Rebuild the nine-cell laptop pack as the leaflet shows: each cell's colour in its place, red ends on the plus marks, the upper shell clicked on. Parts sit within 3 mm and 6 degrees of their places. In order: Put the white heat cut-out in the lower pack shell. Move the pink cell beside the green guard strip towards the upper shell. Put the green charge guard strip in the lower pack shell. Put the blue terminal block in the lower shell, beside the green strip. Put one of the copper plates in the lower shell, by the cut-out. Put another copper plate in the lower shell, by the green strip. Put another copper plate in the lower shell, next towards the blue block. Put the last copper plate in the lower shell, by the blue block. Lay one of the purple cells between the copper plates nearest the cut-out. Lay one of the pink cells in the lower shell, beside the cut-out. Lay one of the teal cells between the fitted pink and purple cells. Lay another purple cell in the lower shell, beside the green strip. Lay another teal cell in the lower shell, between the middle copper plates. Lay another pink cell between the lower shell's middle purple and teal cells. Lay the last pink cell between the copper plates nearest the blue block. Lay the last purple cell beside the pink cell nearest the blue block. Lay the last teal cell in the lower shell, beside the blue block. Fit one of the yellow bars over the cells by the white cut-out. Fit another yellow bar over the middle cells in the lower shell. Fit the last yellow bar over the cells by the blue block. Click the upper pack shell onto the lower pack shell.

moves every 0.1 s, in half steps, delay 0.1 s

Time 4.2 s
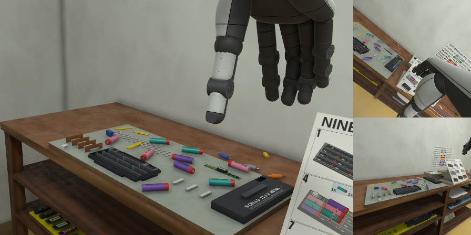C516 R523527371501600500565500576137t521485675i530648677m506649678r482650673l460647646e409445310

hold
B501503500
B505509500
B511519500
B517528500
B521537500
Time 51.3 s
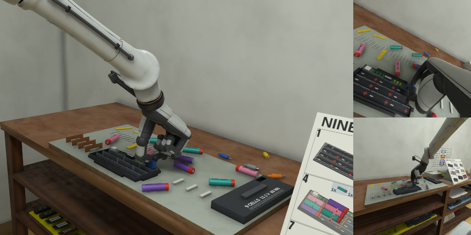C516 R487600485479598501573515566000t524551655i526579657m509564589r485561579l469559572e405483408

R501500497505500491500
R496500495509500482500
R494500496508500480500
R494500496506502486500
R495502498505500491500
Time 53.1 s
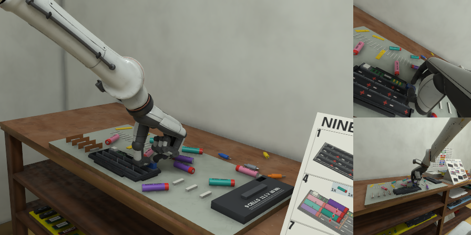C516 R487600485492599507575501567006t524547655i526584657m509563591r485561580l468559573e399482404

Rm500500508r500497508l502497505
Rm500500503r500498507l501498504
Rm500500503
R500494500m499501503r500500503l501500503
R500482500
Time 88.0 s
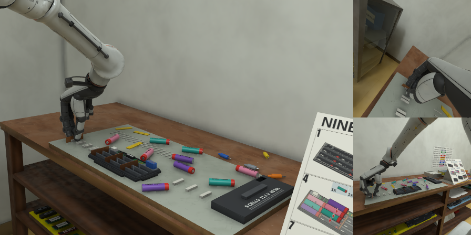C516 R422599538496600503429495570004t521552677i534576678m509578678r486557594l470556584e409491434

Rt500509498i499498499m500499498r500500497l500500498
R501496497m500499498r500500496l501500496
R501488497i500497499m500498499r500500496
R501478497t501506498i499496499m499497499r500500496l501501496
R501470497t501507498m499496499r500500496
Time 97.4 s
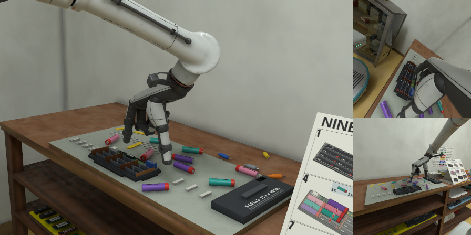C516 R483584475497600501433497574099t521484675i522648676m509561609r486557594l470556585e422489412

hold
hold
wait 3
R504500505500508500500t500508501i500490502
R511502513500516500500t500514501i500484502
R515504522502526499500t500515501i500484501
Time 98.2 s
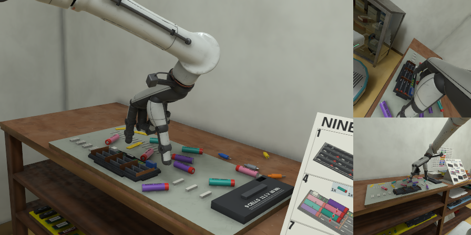C516 R484585476497600501436497577091t522489676i522642678m509562605r486557594l470556585e422489412

R520506528501532497500t500512500i500488500
R521506530501536497500t500512500i500489500
R521506530501536497500t500513500i500488500
R521504530501536497500t500513500i500488500
R523504529503536496500t500511500i500488494
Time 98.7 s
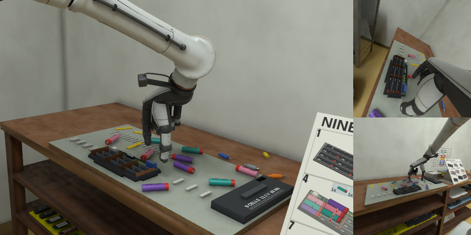C516 R489587483497600501462498592058t522511677i522619678m509562605r486557594l470556585e421488412

R523504529503536496500t500509496i500488486
R521506530501536497500t500509490i502488479
R522506532501536497500t501510482i502490485
R522506532503536496500t501506487i502490493
R522506532503538496500t500503491i501490499
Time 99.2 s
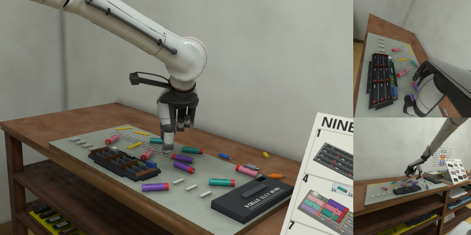C516 R496589492498600502494498600031t523529663i524599657m509562605r486557594l470556585e420488413

R522506532501538497500t501507494i501495500
R522504532500536496500t501511495i500495500
R521504530500534496500t501510497i500497500
R521506530500536496500t501507499
R520506528500534496500t501502500
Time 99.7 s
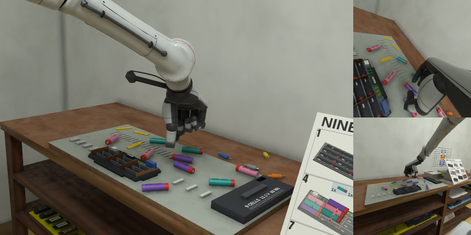C516 R502591501500600502528498596015t524540654i525590657m509562605r486557594l470556585e418488415

R515502522502526495500t500501500
R510500515503518496500t500502500
Rt500500499i500497499
R501498502t501503499i501495498m500500498r500500498l500500498
Rt500501500i500499499m500500501r500499500l500499500
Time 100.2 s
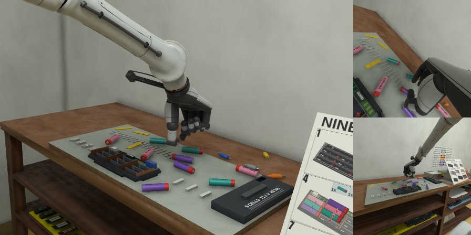C516 R505592505502600503545497589012t524543654i525589657m509562605r486557594l470556585e417488417

R499498498t500504500i500497499m500500499r500500499l500500499
R499504498t500500501i500502501m500501502r500500501l500500501
R499524498500504500500i500501501
R499546498500506500500
R499550498
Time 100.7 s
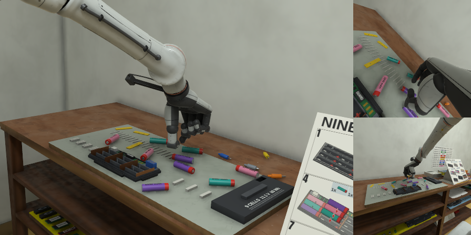C516 R506595505502600503546497589010t524544655i525589657m509562605r486557593l469555585e418488417

R501540497
R498528496
R498520496
R499508498
hold
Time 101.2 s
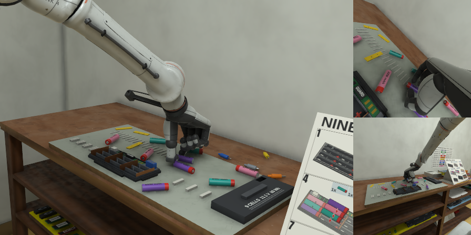C516 R506605505502600503547497588010t525544655i525589657m509562606r486557593l469555585e421490420

hold
Rt500503500i500497500
Rt499505500i500495500
Ri500495500
Rt500504500i501495500
Ri501494500
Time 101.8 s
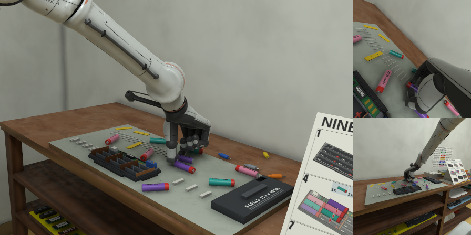C516 R506605505502600503547497588005t524548655i525585657m509562606r486557593l469555585e421490420

Rt500498499i500499499
Rt500501498i500497498m500500499r500500499l501500499
Rt501505497i501495497m500499495r500500496l501501496
R499496498t500503499i500497499
R499490498t500504499i500497499m500500495r500500496l501501496
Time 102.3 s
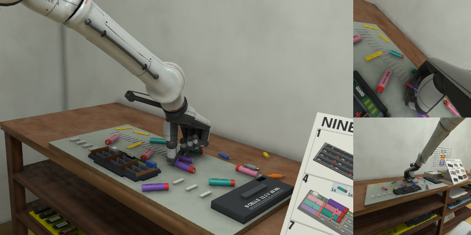C516 R506605505502600503547497588002t525548654i526582656m509562604r486557592l470556583e421490420

R500478500m500500495r500500496l501501497
R500462500r500501496l501501497
R497452499500502500500i501496499m500500496r500501496l500501497
R495460498500508500500i501496498m500500496r500501496l500500497
R490472498500516500500t501505499i501495498m500500496r500501496l500501497
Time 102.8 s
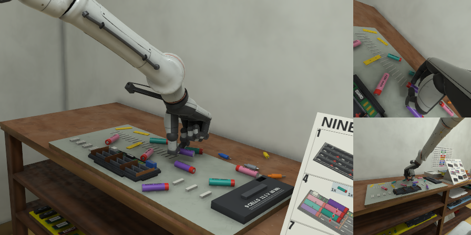C516 R506598505502600503547496588002t524549654i526582657m509562596r486558586l470558577e419489418

R483478497498526501500t501506498m500500496r499501497l500501497
R479478497498532501500t501507498i501493497m500501497r499501497l500501497
R480482496499532498500t501508497i501492496m500501497r499502498l500501498
R480488496499530498500t501509496i502491495m500502498
R481494498497528499500r500502499
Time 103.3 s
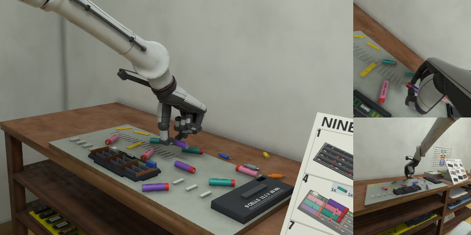C516 R502592505502600502567497574002t525549655i526582657m509563590r486559580l469559573e411486415

R483498497498530501500t501510496
R481498498500532500500
R480498496499532498500
R476498496497538499500
R474500497498544501500
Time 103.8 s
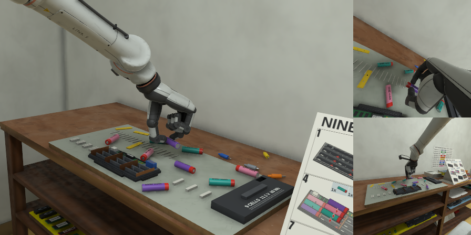C516 R497591504503600502585497552002t525549655i526582657m509564589r486561580l469559573e406484413

R471498496498550501500
R466498494497560499500
R460498495497570499500
R457500494497576499500
R457500494496576502500
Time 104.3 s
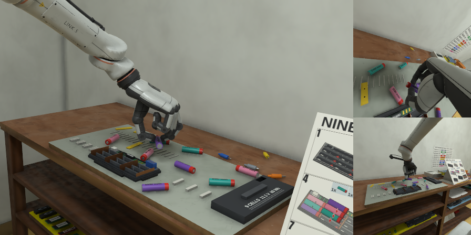C516 R489591503503600501600497503002t525549655i526582657m509564589r486561580l469559573e403485417

R457502494496576502500
R457502494496574502500
R456502492497574504500
R454502493497576504500
R454502493498576505500
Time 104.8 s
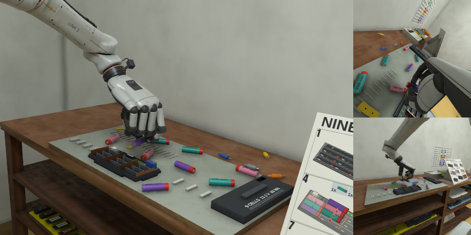C516 R478591502504600499578497438002t525549655i526582657m509564589r486561580l469559573e406490432

R455502495498576505500
R457502494498576505500
R456502492499574503500
R456500492499574503500
R454500493500576504500
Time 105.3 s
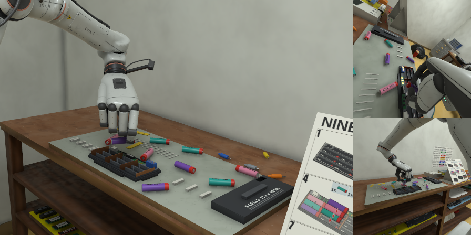C516 R467591500502600498519497402002t525549655i526582657m509564589r486561580l469559573e412498444

R457502494500576504500
R456504492500576504500
R456512492502574504500
R459522493502568504500
R469528495503552505500
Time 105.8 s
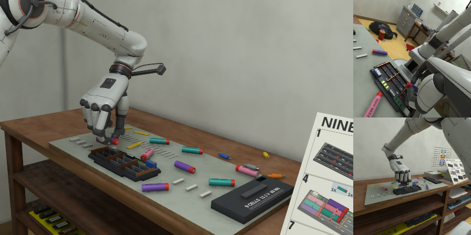C516 R455592499501600497451498413002t525549655i526582657m509564589r486561580l469559573e418501446

R479526497503534505500
R488514497504516503500
hold
hold
Rt501508497i500492497
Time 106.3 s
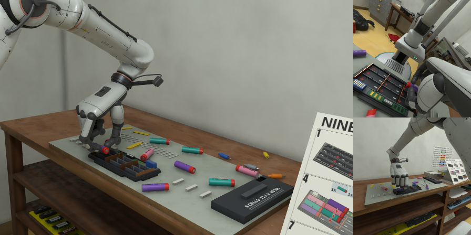C516 R451597498500600498429498429002t525549655i526582657m509564589r486561580l469559573e419500444

R500500500504500505500t501505498i500495498r500501499l500500499
R501506497513504514500
R501510497519504520500r499500500l501500500
R501510497513502514500
R501508497t501506497
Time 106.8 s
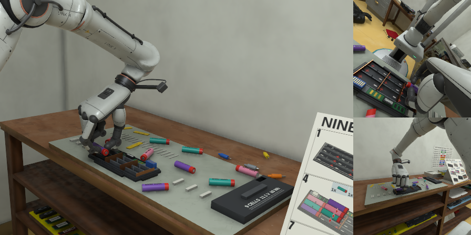C516 R450599498491599506428498430003t525549655i525582657m509564589r486561579l469560572e421500442

R502502495t501505498
R504500494499500498500
R501502497491500491500m500500501
R496508500487500486500l500499501
R495514503488500488500
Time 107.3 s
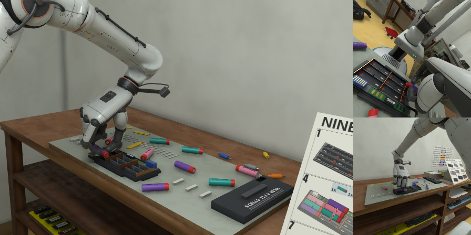C516 R451600498492600505428498430003t525549655i525582657m509564589r485561580l469559572e422500442

R497516499494500492500
Rl501500500
hold
Rt500506497i501495498
Rt500507497i501494498m500500499
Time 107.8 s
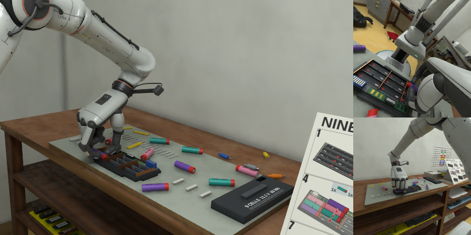C516 R450603498498600499428498431003t525549655i526582657m509564590r485561580l468559573e421501445

Rt500505498i501496499
Rt500501500i500499500m500500501
Rt500499500i500501500m500500501l500500501
Rt500498500i499502500l500500501
Rt500498500i499503500l501500500
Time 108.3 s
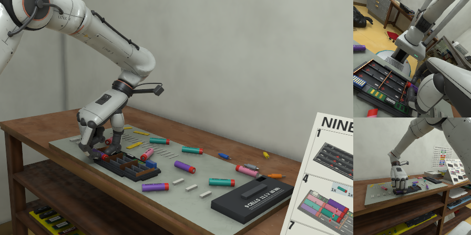C516 R451603498498600499428498431004t525548655i526582656m509564590r485561580l468559573e421501445

Rt500497500i499503501l501500500
Rt500495500i499507501m500499503r500499502l501499502
Rt500494500m500499508r501498506l501497504
Rt500496500m500498510r500499505l502497505
Rt500501500m500499510r501496506l501498507
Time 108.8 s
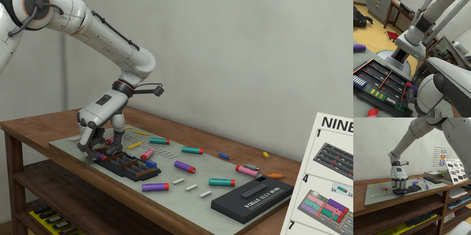C516 R451603498498600500428498431011t525543655i525589657m509563594r485559583l469557575e421501445

Rm500500503r500497505
R501496497i500499500m500500503r500498505l501500505
R501492497m500500503
R500484500t499500500r500500503l501500502
R500474500r500501502
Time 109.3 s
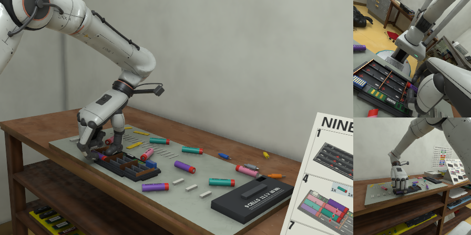C516 R451603498498600500428498431010t525544655i525589657m509561603r486556591l470555583e421501445

R499462498r500501502
R505460496498496501500
R521472497498480501500
R542484495500462500500
R563492492500442500500
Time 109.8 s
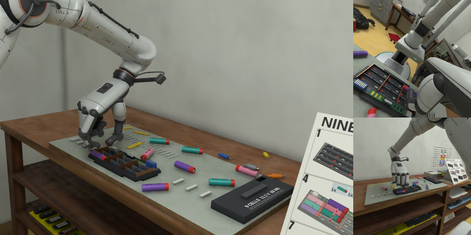C516 R453594498498600500432498426010t524544655i525589657m509562605r486557593l470555584e420500444

R577496489500428500500
R584498490497420499500
R586500489499418498500
R584500490499418498500
R584498490500420496500
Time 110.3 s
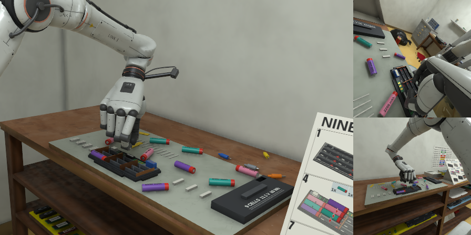C516 R473593496497600498491498400010t524544655i525589657m509562605r486557593l470555584e420502446

R584498490500420496500
R584500490501420497500
R586498489501418497500
R584498490503420496500
R582498489503420496500
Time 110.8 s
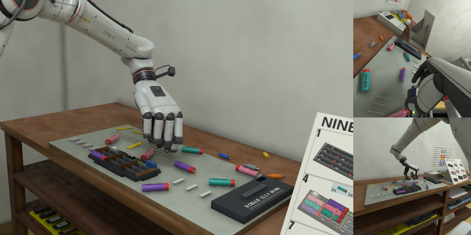C516 R496593493499600497561498421010t524544655i525589657m509562605r486557593l470555584e418496438

R583498488503420496500
R584498490503420496500
R580498490505424496500
R577498489505426496500
R571496490505432497500
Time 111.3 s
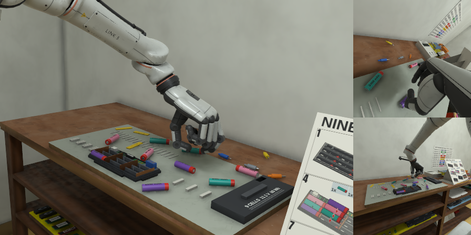C516 R518594491501600497598499483010t524544655i525589657m509562605r486557593l470555584e418491426

R560498491505442497500
R552496493505452497500
R544496494505460496500
R541496493503462496500
R537498493504466498500
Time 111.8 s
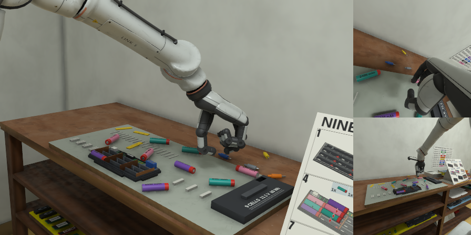C516 R534593489502600499594498534010t524544655i525589657m509562605r486557593l470555584e424491420

R537498493504468498500
R537498493504468498500
R538498495504466498500
R538498495504464500500
R534498497504470500500
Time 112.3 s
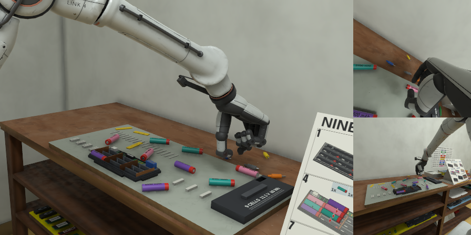C516 R544593488503600500579498562010t524544655i525589657m509562605r486557593l470555584e433495419

R525498497502478499500
R513498498502488499500
R502498499
hold
hold
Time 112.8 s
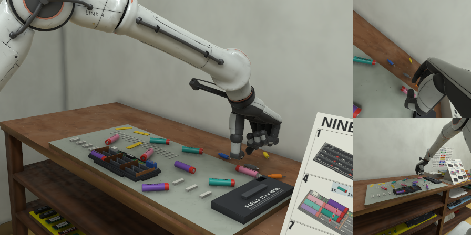C516 R550593488503600501567497575010t524544655i525589657m509562605r486557593l470555584e439499419

R499518498
R499536498501502502500
R497544499
R497536499
R497530499
